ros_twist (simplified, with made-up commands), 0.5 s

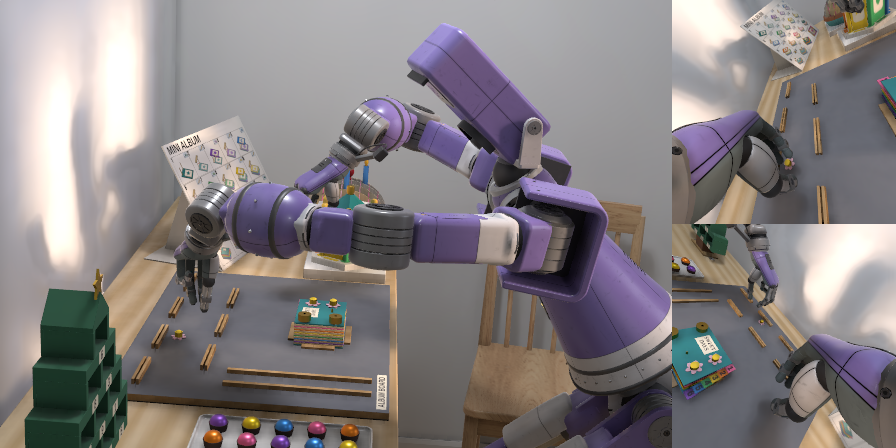R 480 -104 173, 0 0 -100, 91 42 0, 22, tips 15 28 124, 23 65 126, 6 65 125, -10 40 66. L 657 161 103, -1 0 -100, -45 89 0, 23, tips 15 -28 124, 24 -66 126, 6 -65 125, -10 -40 66. Base. Camera 365 1854 763, 4 -96 -28, -100 -5 6

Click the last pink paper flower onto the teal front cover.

right_twist: {linear: {x: 0.001, y: 0.000, z: 0.001}, angular: {x: 0.00, y: 0.00, z: 0.00}}
right_gripper: {position: 0.022}
right_thumb: {thumb_x: 0.000, thumb_y: 0.000, thumb_z: 0.000}
right_index: {index_x: 0.000, index_y: 0.000, index_z: 0.000}
right_middle: {middle_x: 0.000, middle_y: 0.000, middle_z: 0.000}
right_ring: {ring_x: 0.000, ring_y: 0.000, ring_z: 0.000}
left_twist: {linear: {x: 0.081, y: -0.059, z: -0.081}, angular: {x: 0.00, y: 0.00, z: -0.08}}
left_gripper: {position: 0.023}
left_thumb: {thumb_x: 0.000, thumb_y: 0.000, thumb_z: 0.000}
left_index: {index_x: 0.000, index_y: 0.000, index_z: 0.000}
left_middle: {middle_x: 0.000, middle_y: 0.000, middle_z: 0.000}
left_ring: {ring_x: 0.000, ring_y: 0.000, ring_z: 0.000}
cmd_vel: {linear: {x: 0.000, y: 0.000}, angular: {z: 0.000}}
